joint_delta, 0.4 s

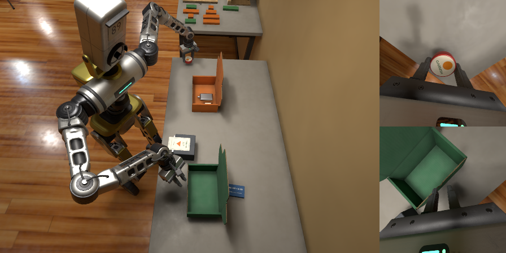R joints 89 37 -107 112 51 -70 87, 485 -120 138, 50 0 -87, 0 -100 0, 22. L joints 78 129 -125 82 108 -48 -82, -18 657 39, 0 0 -100, -44 -90 0, 56. Torso joints 438. Base. Camera 694 -381 1117, -30 45 -84, 82 57 1

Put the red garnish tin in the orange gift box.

R500500500500500501499500 L398532633633468466566495 B500500500
